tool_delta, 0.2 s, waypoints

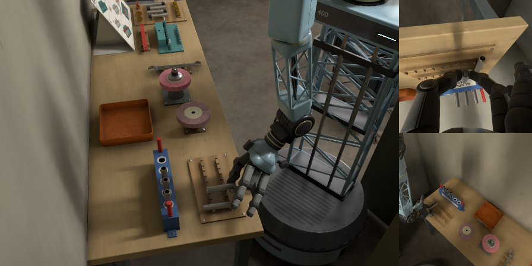R 99 970 745, -60 76 -25, 14 -20 -97, 11, tips 0 -18 175, 30 111 168, 0 16 177, -30 111 168. Camera 1884, -1 71 71, 100 1 0

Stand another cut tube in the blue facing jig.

R468505485501517520489t500522490i500492505m500468483r500492505
